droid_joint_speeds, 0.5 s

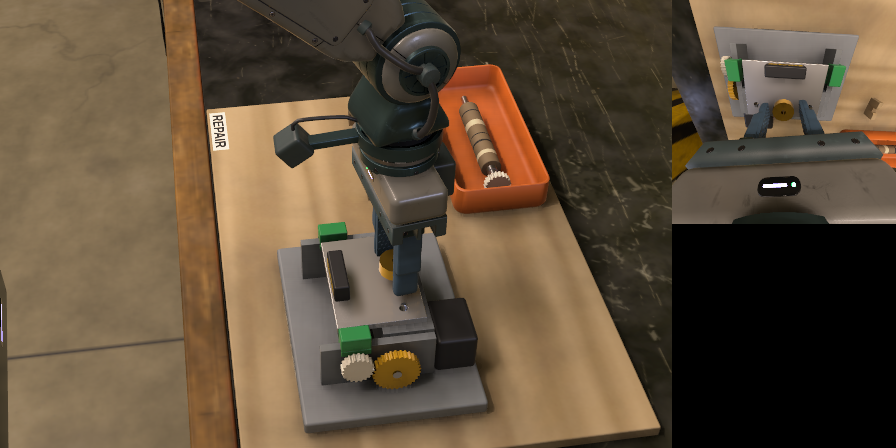R joints 7 25 14 109 -9 46 8, 531 29 101, 1 -1 -100, -6 100 -1, 42. Torso joints 507. Base. Camera 326 -644 784, 16 72 -67, 97 -22 0

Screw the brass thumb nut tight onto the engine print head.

[0.40, 0.06, 0.50, 0.01, -0.30, 0.04, -1.84, 0.62, 0.000, 0.000, 0.000, 0.000]
